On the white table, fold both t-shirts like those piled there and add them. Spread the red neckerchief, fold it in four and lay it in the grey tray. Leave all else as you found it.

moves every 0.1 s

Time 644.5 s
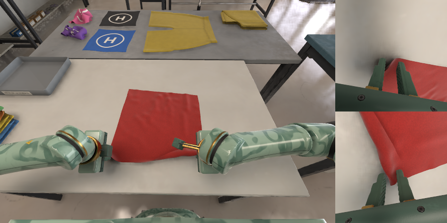C555 R526624292500595531499469595021e598576282 L447624291499596527499473596022e377572259 E500554

R501487495491500500506 L499484494489500500505
R501485496492500500500 L499483497490500500500
R501485497492501500505 L498483500493501500505
R501485500492501500500 L498483502494501500500
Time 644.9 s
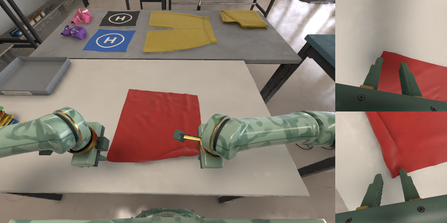C555 R526618290499598519499481598032e598570286 L446617289499599514499486599032e377567264 E500554

R502485502493501500505 L497483504494501500505
R503485504494501500500 L497484507495501500500
R504486505494502500503 L497485509495501500503
R504488505494502500500 L497487510495501500500
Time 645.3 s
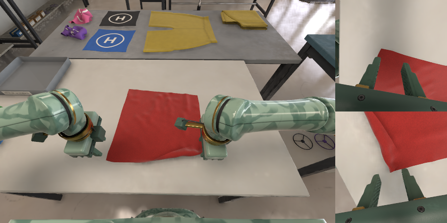C555 R527612292500599510501490599040e600564288 L445610292499600507501493600040e377562267 E500554

R504490506495501500500 L497489510496501500500
R503494504 L498493506
hold
hold
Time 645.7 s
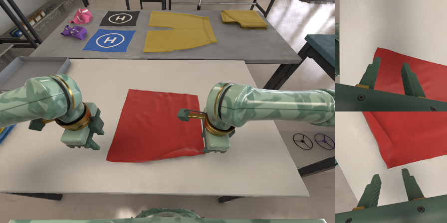C555 R529609293500600505502495600040e601561288 L444607295499600503502497600040e377560269 E500554

hold
R497502503500500500496
R495504506499500500491
R495505507
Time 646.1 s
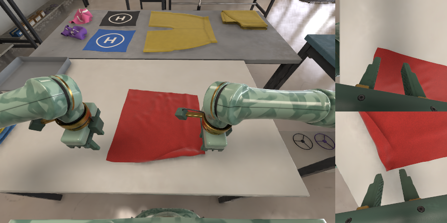C555 R527610295500600505502495600031e600562289 L444607295499600503502497600040e377560269 E500554

R495505507499500500495
R494506507499500500500e492508501
R494507507499500500494e492509501
R494507507499500500500e493507501
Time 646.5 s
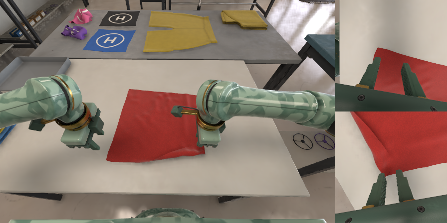C555 R525613298500600503502497600020e597564289 L444607295499600503502497600040e377560269 E500554

R494507507499500500494e492506502
R493508507499500500500
R493509507499500500496
R494509506499500500500
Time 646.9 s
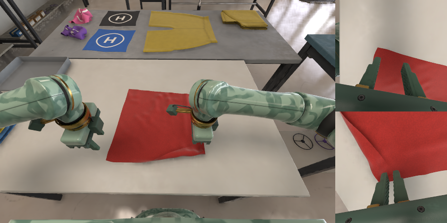C555 R522616301500600501502499600010e593567290 L444607295499600503502497600040e377560269 E500554

R494510505
R493511506499499500500
R493512507500498500496
R494512506
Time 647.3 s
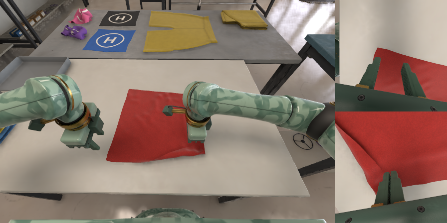C555 R520621304501600500501500600002e590570290 L444607295499600503502497600040e377560269 E500554

R494513504500499500495
R494513501
R495512498499499500500
R497509492498499501500
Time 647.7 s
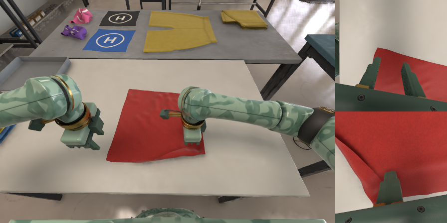C555 R517627304501600498499502600000e587574289 L444607295499600503502497600040e377560269 E500554

R499506487497499501500
R500503483496500500500
R501501483496500500500
R501500483496500500500e502503497
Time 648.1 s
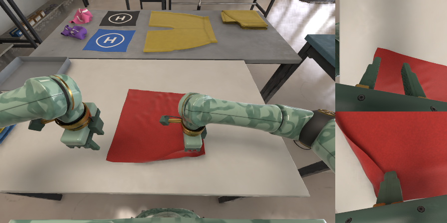C555 R517629297500600493499507600000e588575288 L444607295499600503502497600040e377560269 E500554

R502500482495500500500e502503496
R502499482496500500500
R502500483496500500500
R502500483495500500500
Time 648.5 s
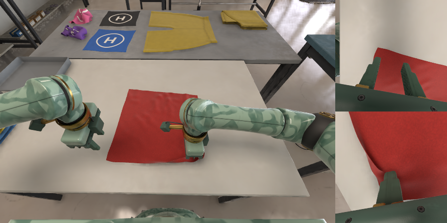C555 R518629290500599487499513599000e589576287 L444607295499600503502497600040e377560269 E500554

R502500482495500500500
R502499482495500499500
R501500482495500499500
R501499483496500500500
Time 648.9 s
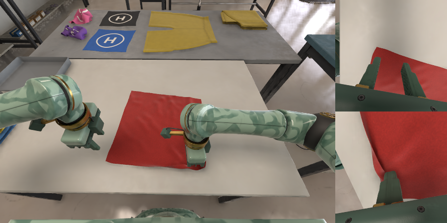C555 R518629284501598481499519598000e590576287 L444607295499600503502497600040e377560269 E500554

R502500484496500500500
R502500486495500500500
R501499488495500500500
R502497491
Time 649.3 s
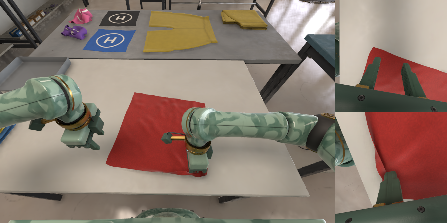C555 R519628277501597474499526597000e591576286 L444607295499600503502497600040e377560269 E500554

R502495493498500500500
R502492495498500500500
R502489496498500500500e502496502
R502487497e502495502
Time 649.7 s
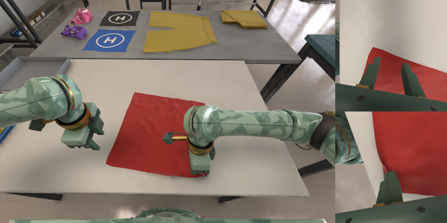C555 R520625276501596472499528596000e592575287 L444607295499600503502497600040e377560269 E500554

R502488497499500500500
R501492498
hold
hold
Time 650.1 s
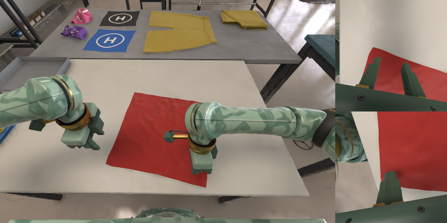C555 R520622275501596471499529596000e592573288 L444608295499600503502497600040e377560269 E500554

hold
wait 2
R502491504502500500510 L501497507500501500500
R503483508504501500500 L501494515
R504479511505501500500 L502492520499501500500
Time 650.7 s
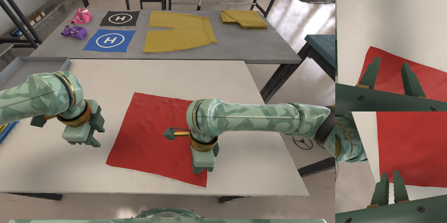C555 R521619277500597474500526597010e593570289 L444606298499600503502497600040e378560270 E500554

R504479512505502500504 L503493521500501500500
R505482515505502500500 L503494521500502500500
R505485517506502499503 L503495522500502500497
R506489519505501499500 L504495523
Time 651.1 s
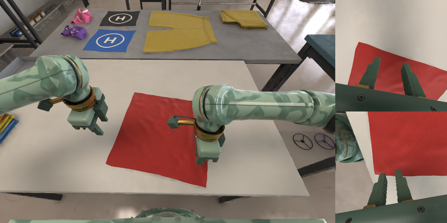C555 R523612282500598480502520598017e595563291 L445604306499600502504498600040e381559275 E500554

R506491521505501500503 L504495524500501499500
R507493524505502500500e507496498 L505497524500502499500
R508493527505502500504e506497498 L505497525e513505512
R509494530504502500500e505497498 L506498525501502500500
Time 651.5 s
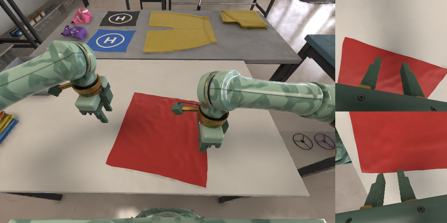C555 R525608292500599488504512599024e597560291 L447603316500600501507499600037e386559280 E500554

R509494532505502500503 L506499525500502500500
R509495533505502500500 L506499525500502500500
R508496533506502500503 L506499525
R508497532505502500500 L506501525501501500500
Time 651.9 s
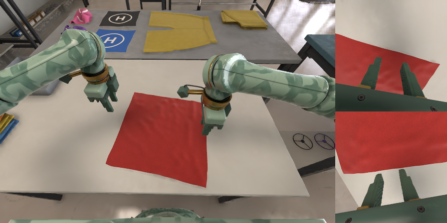C555 R529606307500600495507505600030e599559291 L450603328500600501509499600037e393560285 E500554

R508498531505502500500 L507502525501502500500
R507500530503502500500 L508504524500502500500
R507503528502502500500e495506501 L508506524500502500500
R506505527501502500500 L508509523
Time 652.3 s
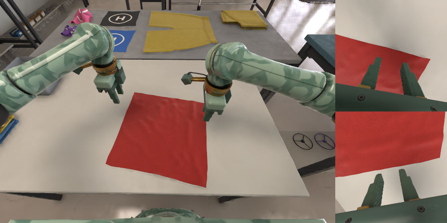C555 R533606320500600499510501599030e598559291 L453604339500600500512500599037e401561290 E500554

R506507526501502500503 L508510522501501500497
R505508526501502500500 L508511521501502500497
R505510524500502500500 L508512521
R505512523500502500500 L509513520500501500500
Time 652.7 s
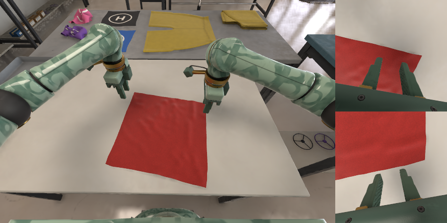C555 R535610331500600499513501599033e595562292 L456609348500600500514500599034e409564294 E500554

R504513522501502500500 L509513518500501500500
R504513521501502500500 L508513517501502500500
R504513520 L507513516
R503513519501501500500 L508514515501501500500
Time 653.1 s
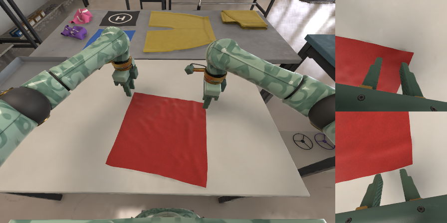C555 R537616340500600499515501599033e591565293 L460615356500600500516500599034e419565297 E500554

R502512517501502500500 L507513513500501500500
R502507510 L504507508
R500502503
L500499500
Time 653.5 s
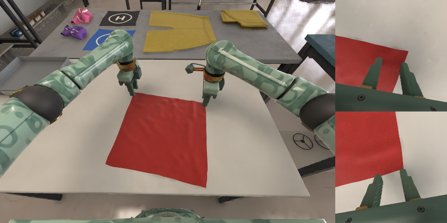C555 R538619345500600499517501599033e588566293 L461618359500600499517501598034e424565298 E500554

hold
hold
hold
R500503499 L500503500
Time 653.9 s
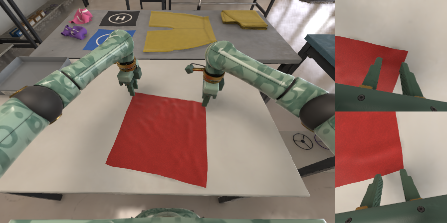C555 R538619345500600500517500599033e588566293 L461618360500600500517500598034e424565298 E500554

R499507500 L500507501
R499509500 L501510501
R499510500 L500511501
R499511499 L500511501501500500500
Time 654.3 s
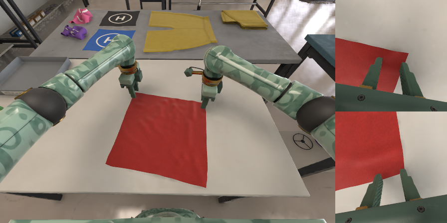C555 R537624345500600499517501599033e587568293 L462623360500600499517501598034e426566298 E500554

R498511500 L500511502
R498509500 L500510502
R499508500 L500508501
L500504500
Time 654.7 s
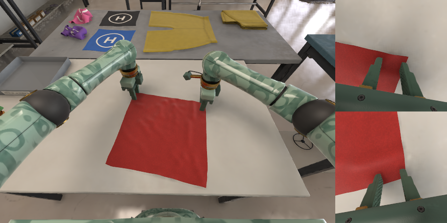C555 R537628345500600499517501599033e586570292 L462627361500600500517500598034e427568297 E500554

R500501499
hold
hold
L500500500
R499501500 L500501500
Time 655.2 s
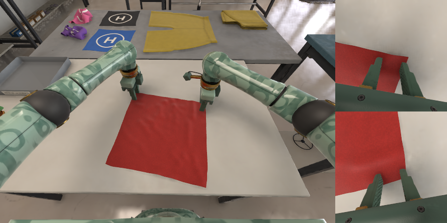C555 R537628345500600500517500599033e586570292 L462627361500600500517500598034e428568297 E500554

R499502500 L501502499
R500503499 L500502499
R501503499 L500502499
R500504500 L500502500
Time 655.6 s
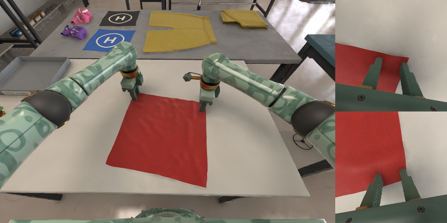C555 R537629345500600500517500599033e585571292 L462628361500600500517500598034e428568297 E500554

R500504500 L500502500
R500503499 L500502500
R500504499 L500503499
L500503499500499500500
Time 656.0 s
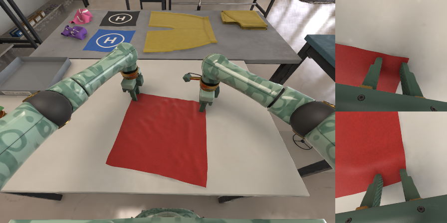C555 R537630345500600500517500599033e585571292 L462629361500600500518500598034e428569297 E500554

hold
hold
R500503499500500500496 L500503500500500500495
hold
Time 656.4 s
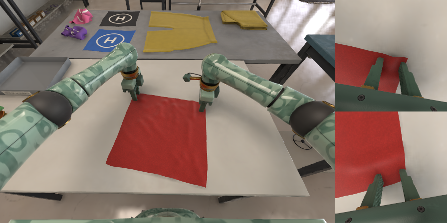C555 R537630345500600500517500599029e585571292 L462629362500600501517499599029e428569297 E500554

hold
hold
R501504500500500500495 L500503500500500500495
hold
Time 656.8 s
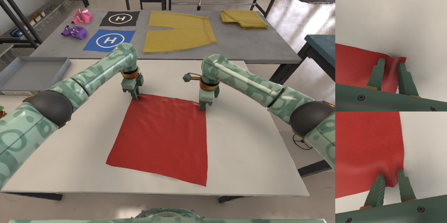C555 R537630345500600500517500599024e585571292 L462629362500600501517499599024e429569298 E500554

R501503500500500500495 L500502500500500500495
hold
R501504500501500500495 L500503499500500500495
hold
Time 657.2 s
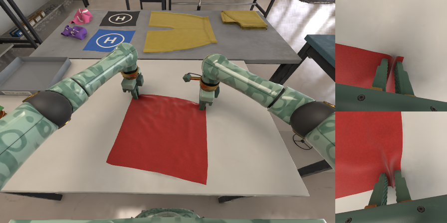C555 R537630345500600500516500599015e585571292 L462629361500600501517499599014e428569297 E500554

R501503499500500500495 L500503499500500500496
hold
L499503500499500500497
R500504500
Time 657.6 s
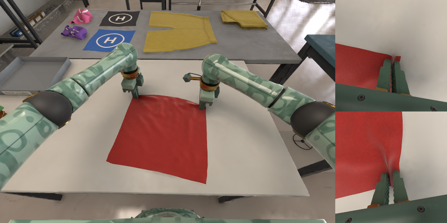C555 R537629345500600500516500599009e585571292 L462629361500600500517500599005e429569297 E500554

L500503500500500500505
hold
hold
R501503500
R501503500500500500497 L499503500500500500497
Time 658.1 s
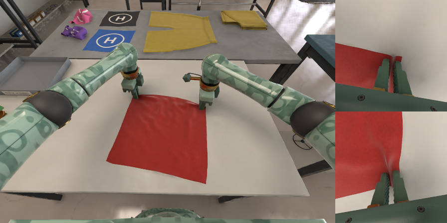C555 R537630345500600500516500599009e585571292 L462629362500600501517499599010e429569297 E500554

hold
R500504499500500500504 L500503499500500500504
hold
R500503499500500500495 L499503500499500500495
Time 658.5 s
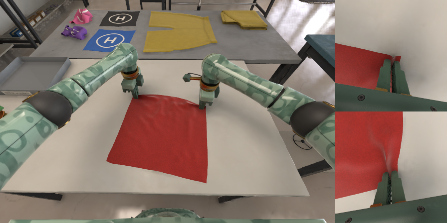C555 R537630345500600500516500599004e585571292 L462629361500600501517499599005e428569297 E500554

hold
R501504500
hold
R500504499
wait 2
